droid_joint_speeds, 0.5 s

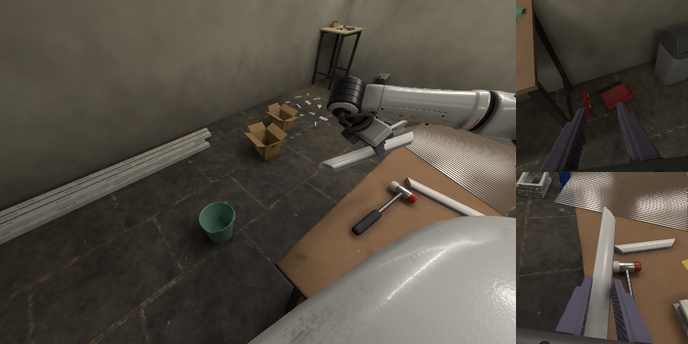R joints 91 79 -95 115 -127 115 125, 363 -564 214, -7 -71 -71, -99 10 0, 29. L joints 54 86 -73 89 -139 78 106, 372 739 114, 1 71 -70, 100 -1 1, 44. Torso joints 393. Base. Head -30 45. Camera 141 -41 565, 61 -36 -70, -50 -86 0

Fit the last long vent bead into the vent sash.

[0.00, 0.00, 0.00, 0.00, 0.00, 0.00, 0.00, 1.00, 0.00, -0.01, 0.00, -0.01, 0.00, 0.00, 0.00, 0.66, 0.000, -0.116, 0.017, -0.581, 0.00, 0.00]
